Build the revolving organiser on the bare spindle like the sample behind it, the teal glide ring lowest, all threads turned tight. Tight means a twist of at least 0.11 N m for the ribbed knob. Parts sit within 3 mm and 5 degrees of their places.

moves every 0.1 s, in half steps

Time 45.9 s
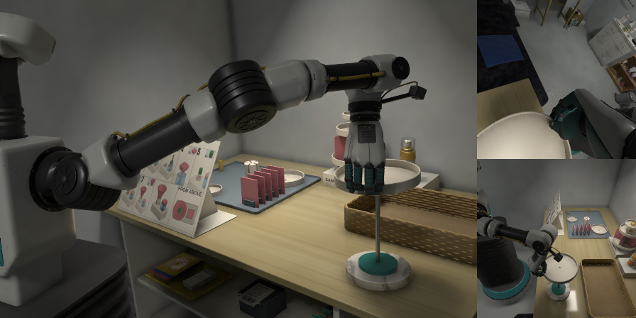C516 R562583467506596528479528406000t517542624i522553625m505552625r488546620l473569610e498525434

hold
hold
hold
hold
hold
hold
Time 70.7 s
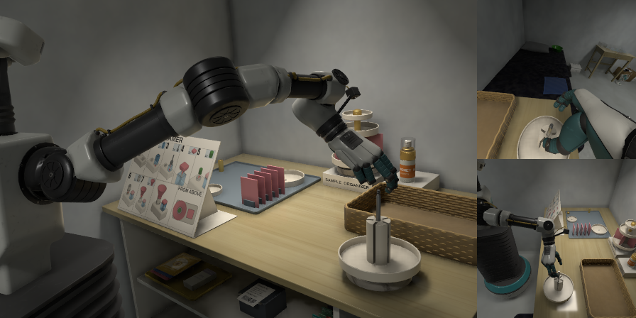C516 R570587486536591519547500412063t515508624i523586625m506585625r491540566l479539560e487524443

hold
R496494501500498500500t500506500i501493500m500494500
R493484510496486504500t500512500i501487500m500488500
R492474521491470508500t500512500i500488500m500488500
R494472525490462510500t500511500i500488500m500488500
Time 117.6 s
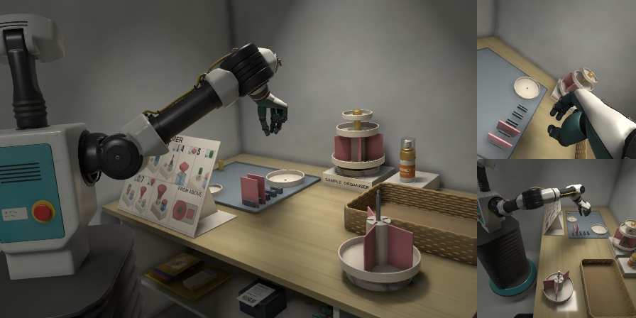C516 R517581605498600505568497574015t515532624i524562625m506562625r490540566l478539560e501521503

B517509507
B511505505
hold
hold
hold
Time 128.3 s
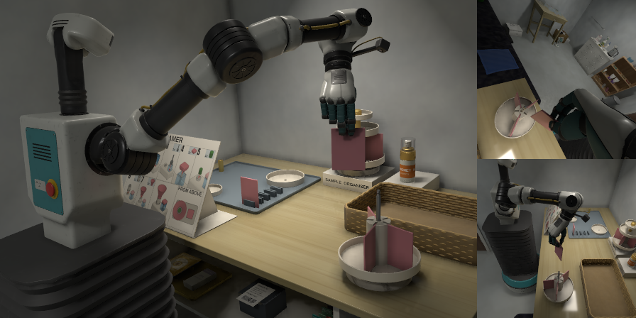C516 R557560498505600508476509403000t516540624i522555623m504554621r490540566l478539560e494509475

B508501475
B504500488
hold
hold
hold
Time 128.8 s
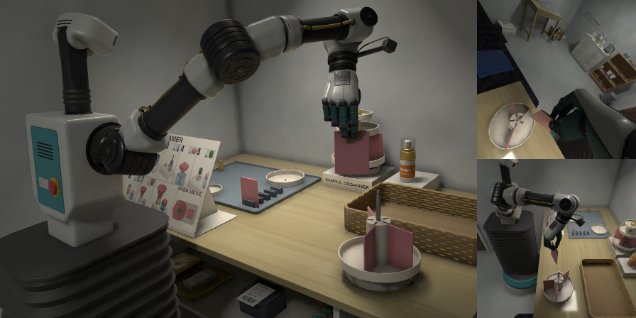C516 R557560491506600507472509404000t516540624i522555623m504554621r490540566l478539560e493509472

hold
R496520496503496494500
R495546491509490489500
R495564491
R496566496506496494500
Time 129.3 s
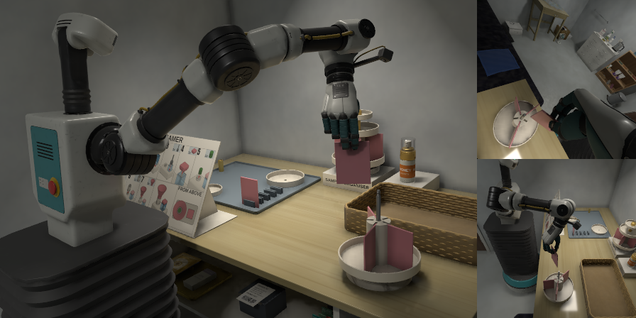C516 R557567491510599512477514404000t516540624i522555623m504554621r490540566l478539560e493512465

R497568500
R497568503
R496568501
R497564500
R496552498
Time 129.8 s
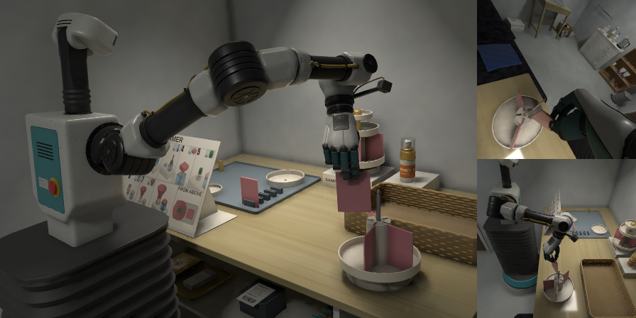C516 R557585491511599512477514404000t516540624i522555623m504554621r490540566l478539560e497519461

R496540498
R499546499
R501564499
R504574499
R504574499
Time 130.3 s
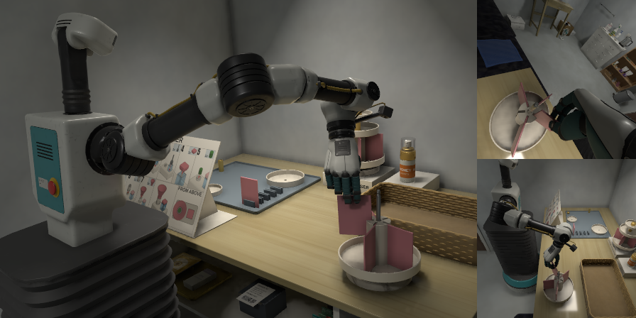C516 R558600490511599512477514404000t516540624i522555623m504554621r490540566l478539560e500525462

R503562497500500500500
R500548497501500501500
R500534497501500504500
R499526499503500506500
R500514500
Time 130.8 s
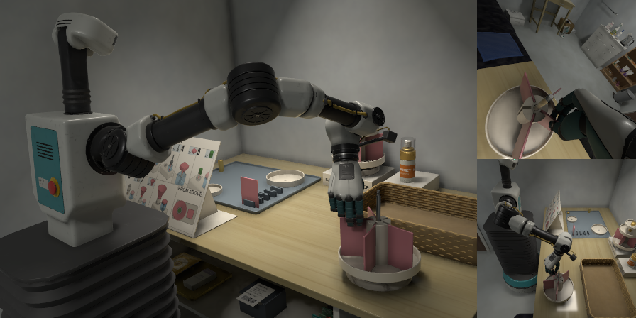C516 R559612490509599513476514404000t516540624i522555623m504554621r490540566l478539560e503529465

hold
R497496500
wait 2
Rt500507498i499497499m500497499
R497494500t499500500i500499500m500499500
R497490500t500498500i500502500m500502500
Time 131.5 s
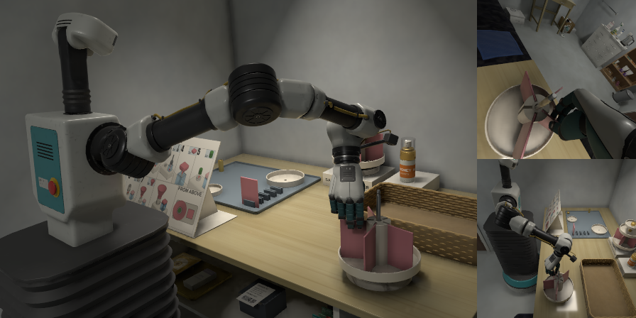C516 R559613490507599513476515404001t516539625i522555623m504554621r490540566l478539560e504529465

R497482500t500497500i500504500m500504500
R494452503500502500500
R490428507499506501500i500502500m500502500
R480436522497518503500t500495500i501501501m501501502
R468462536496530504500i502501502m501502503
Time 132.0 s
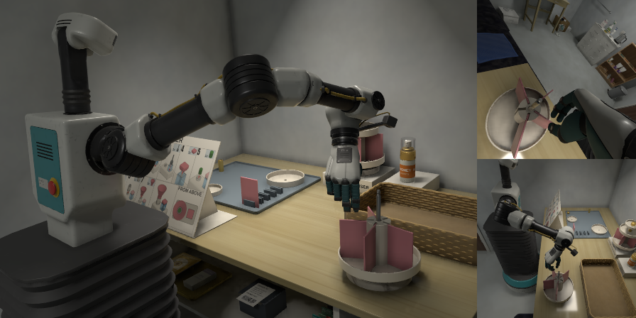C516 R557602493507599512469514406009t516535625i522559624m505558622r490540566l478539560e502525465

R461488549496538504500t499496500i502502502m502503503
R460498554497542506500t499498500i501502501m501503502
R460506554497542506500i500502500
R459510553497542506500m500502501
R456516553498542504500
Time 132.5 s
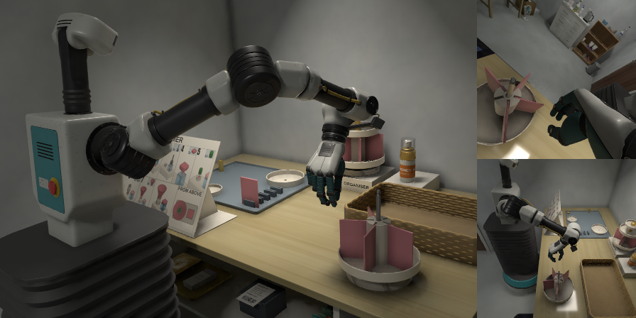C516 R547603505506600506438508422015t515532625i523562625m506562625r490540566l478539560e504522478

R456518553498542504500
R459522553497542506500
R461522551497542506500
R461522549497542506500
R459520547498542504500
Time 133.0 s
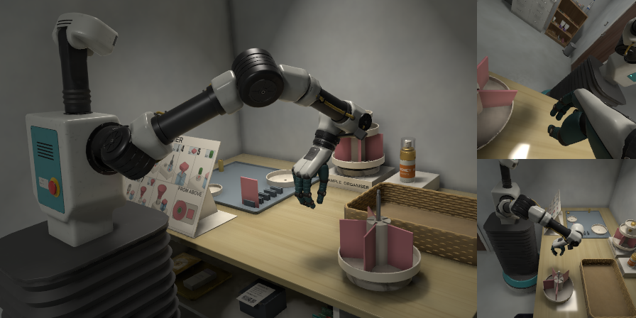C516 R538609518503600501414503449016t515532625i523562625m506562625r490540566l478539560e506524487

R461516546500542506500
R464512543500538506500
R475506529498526504500
hold
R496496501
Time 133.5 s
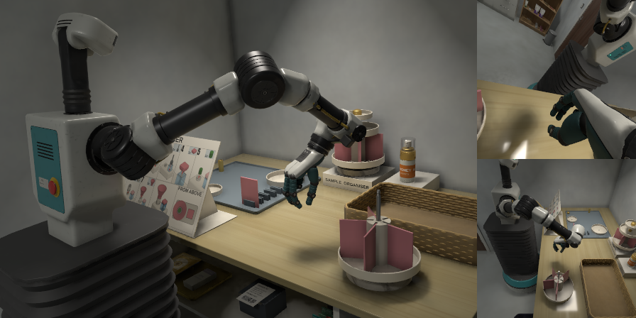C516 R532612525500600499405500469016t515532625i523562625m506562625r490540566l478539560e507525490

hold
hold
hold
hold
B500501508
B501504521
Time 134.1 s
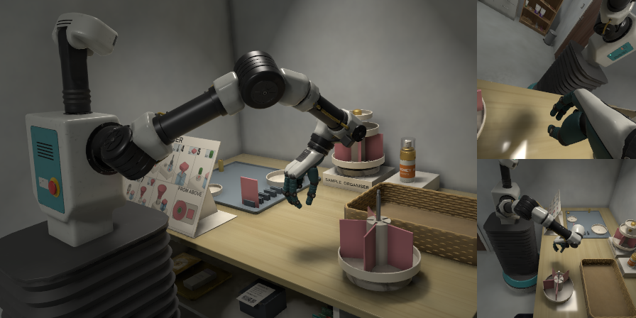C516 R532612526500600499405500468016t515532625i523562625m506562625r490540566l478539560e507525491

B502507536
B503510550
B503511561
B503513569
B503513572
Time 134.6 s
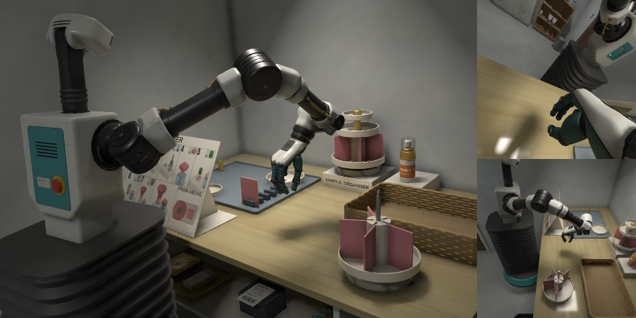C516 R524612557500600499413500451016t515532625i523562625m506562625r490540566l478539560e506525518

B503514574
B503513572
B503512566
B503510557
B503509546
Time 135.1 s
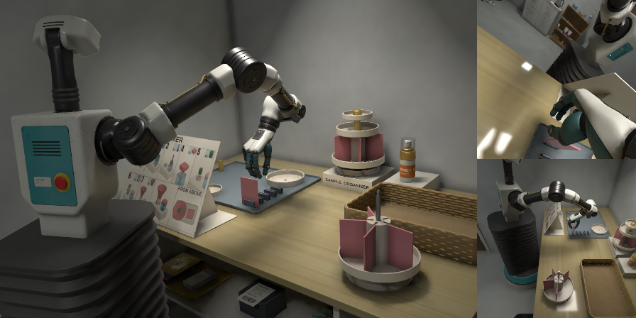C516 R506612594500600499428500431016t515532625i523562625m506562625r490540566l478539560e498525551

B502506531
B501503516
hold
hold
hold
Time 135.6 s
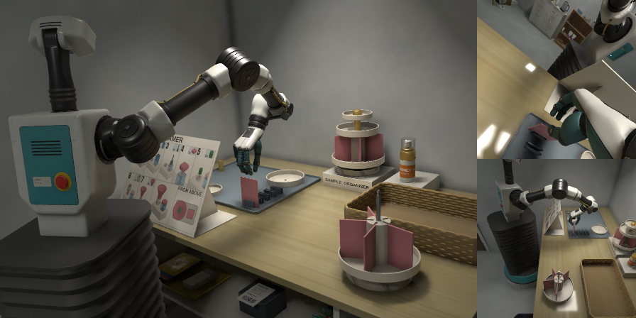C516 R500612602500600500432500427016t515532625i523562625m506562625r490540566l478539560e495525559

hold
R496500501
R496526504
R496550507
R494554506
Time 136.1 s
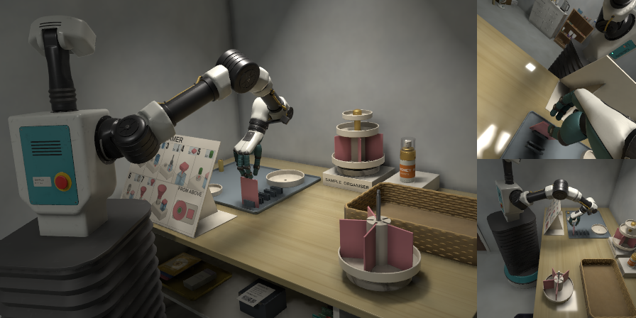C516 R500615603500600499432500427016t515532625i523562625m506562625r490540566l478539560e495528562

R496538501
hold
R497502497
hold
hold
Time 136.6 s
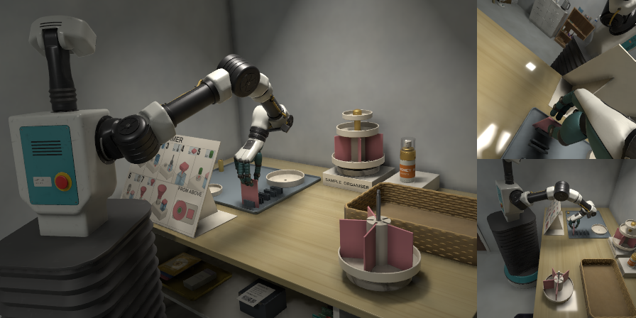C516 R500622603500600500432500427016t515532625i523562625m506562625r490540566l478539560e495530564

Rt501507500i498497500m499496501
R499496499500498500500t501510498i498493498m499493497
Rt501511498i498493498m499493497
Rt501510497i499493497m499493496
Rt502511497i499493497m499493496
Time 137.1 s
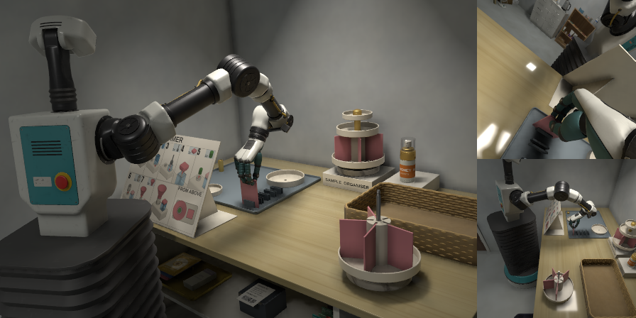C516 R500622603500600499433500426000t516540623i521556623m504556623r490540566l478539560e494530564

R496496498t501512496
Rt501513495i500493497m500493496
Rt501514495m501493496
hold
hold
R499466499
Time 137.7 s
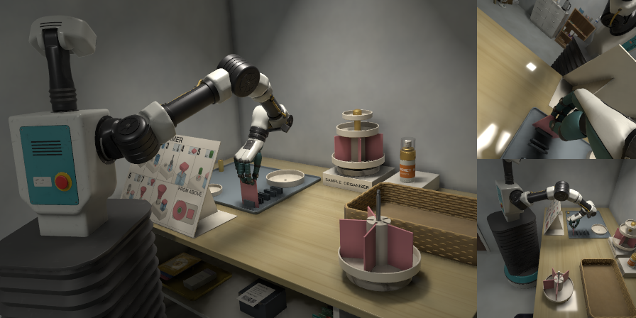C516 R500622603500600499433500426000t516541624i522555623m504555623r490540566l478539560e494530564

R500436497
R513416493501494501500
R530416488503484500500
R554426484504472502500
R571438479506464500500
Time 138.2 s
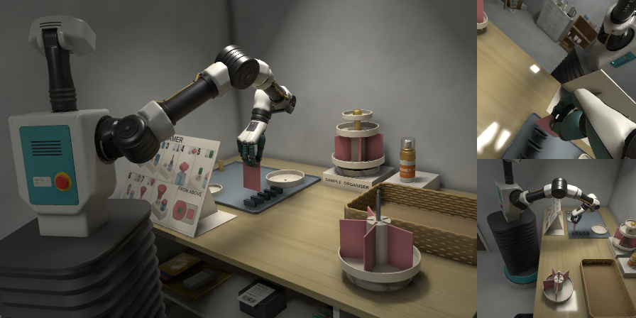C516 R505606602500600502440501420000t516541624i522556623m504555622r490540566l478539560e495524558

R581446475506460500500
R583446474506458500500
R583446471506458500500
R581444469506456497500
R580442468507458496500
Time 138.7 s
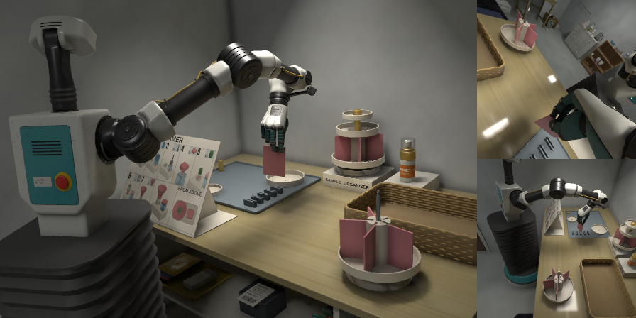C516 R526593596497600507471506405000t516541624i522556623m504555622r490540566l478539560e496522552

R579442469507458496500
R577444468507458496500
R576444466506458497500
R574442465506458497500
R573442464507458496500
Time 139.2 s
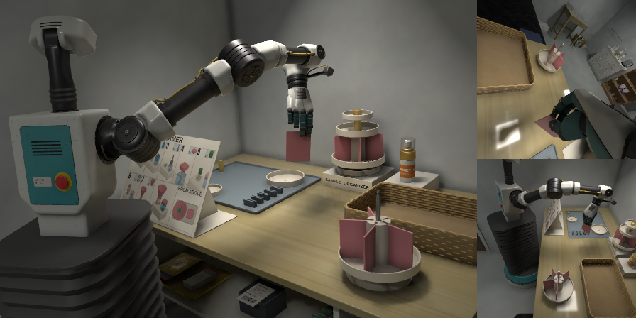C516 R543581589496599512502512401000t516541624i522556623m504555622r490540566l478539560e498520545

R572442462507458496500
R569442459507458496500
R568440458507458496500
R566442456509458495500
R563442453509458495500
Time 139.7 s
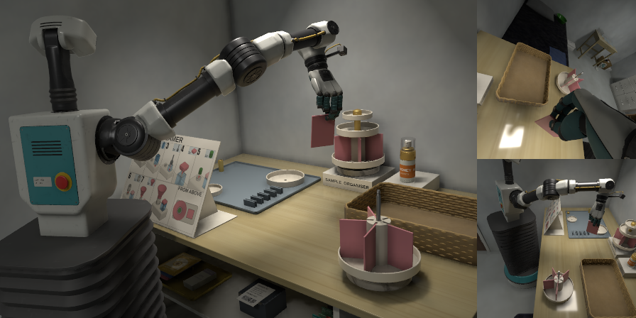C516 R563567579493598517540518410000t516541624i522556623m504555622r490540566l478539560e499519537

R558446453509460495500
R536462468504474496500
R513482485
hold
hold
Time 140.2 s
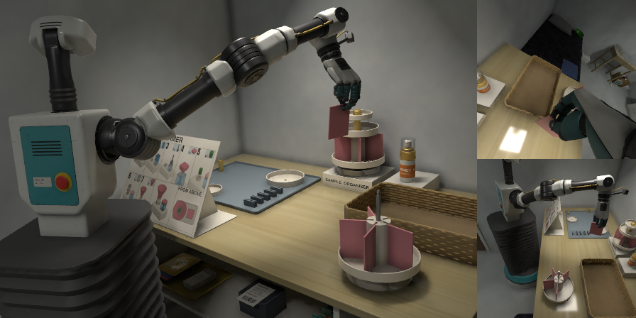C516 R571560573492598519556520420000t516541624i522556623m504555622r490540566l478539560e499519533

R496496498
B498499498
B494494491
B487489482
B480483473
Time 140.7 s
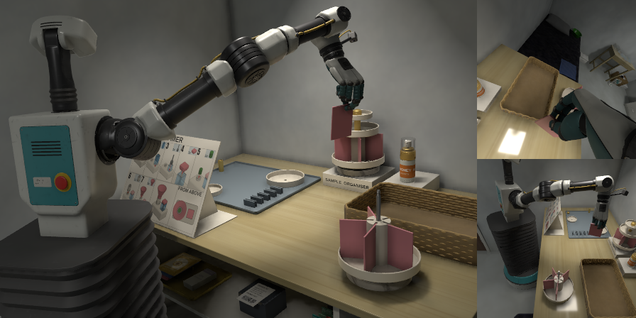C516 R572559569492598518555519419000t516541624i522556623m504555622r490540566l478539560e501519527

B474479466
B471476461
B469475458
B469475458
B471477461
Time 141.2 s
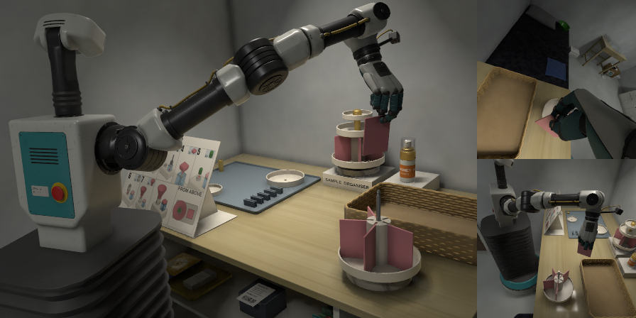C516 R586560520495598520542520411000t516541624i522556623m504555622r490540566l478539560e508519493

B476480467
B481484474
B488490483
B495496493
hold
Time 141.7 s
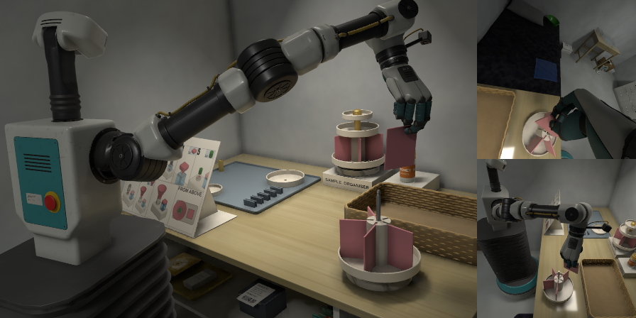C516 R589560492497598521534521408000t516541624i522556623m504555622r490540566l478539560e510519472

hold
hold
hold
hold
hold
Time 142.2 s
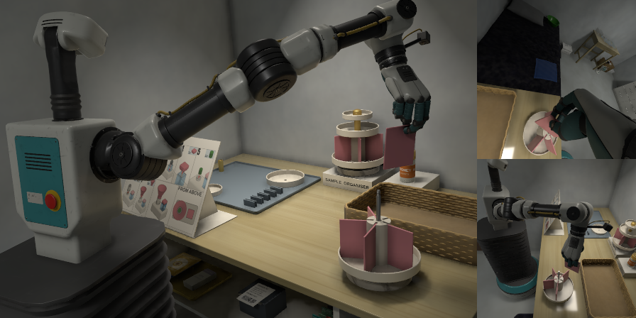C516 R589560494497598520534520408000t516541624i522556623m504555622r490540566l478539560e510519473

hold
hold
hold
hold
R494518494489494500500
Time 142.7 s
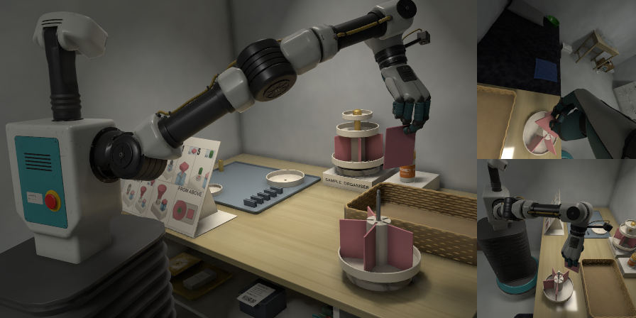C516 R589560494497598520534520408000t516541624i522556623m504555622r490540566l478539560e510519473

R493542490480490500500
R495562491483490500500
R497566494490496498500
R496568496
R494568497
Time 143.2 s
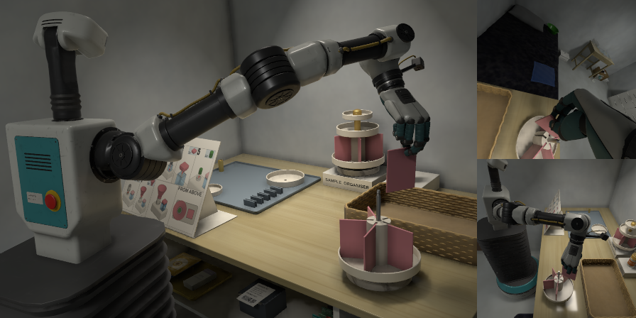C516 R589572492496600509539510409000t516541624i522556623m504555622r490540566l478539560e512523469

R494566500
R496564498
R496550498
R496538498
R493544498
